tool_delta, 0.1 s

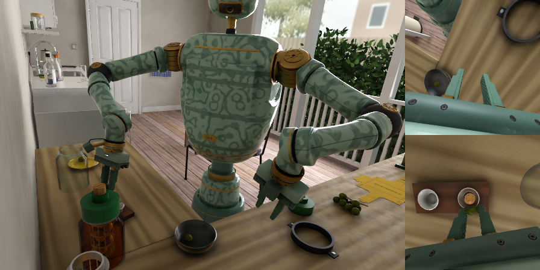R -283 450 749, -12 97 -19, -87 -1 50, 24. L 190 367 549, -9 94 33, 70 29 -65, 35. Base. Camera 1304, 2 32 95, 100 -7 0

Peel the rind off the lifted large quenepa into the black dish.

R502500498500481500498 L501500500 B500500500
